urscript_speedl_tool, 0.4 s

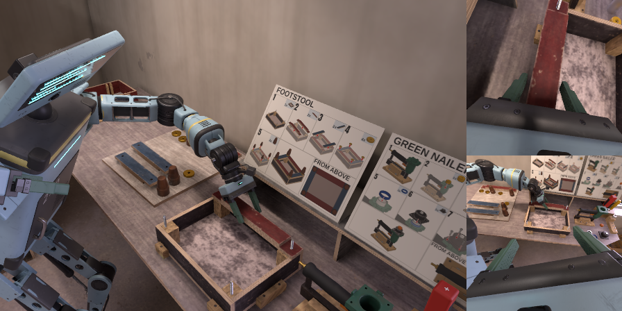R -374 459 604, 63 56 54, 76 -28 -59, 110. L 47 831 929, 39 79 -47, -77 0 -64, 66. Base. Camera 923, 0 54 84, 100 1 0

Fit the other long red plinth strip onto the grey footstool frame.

speedl(in_tool([0.000, 0.000, 0.000, 0.00, 0.00, 0.00]), a=5) # right
rq_move(0) # right
speedl(in_tool([0.019, -0.004, -0.070, 0.00, 0.00, 0.00]), a=5) # left
rq_move(112) # left
set_base([0.000, 0.000, 0.000])
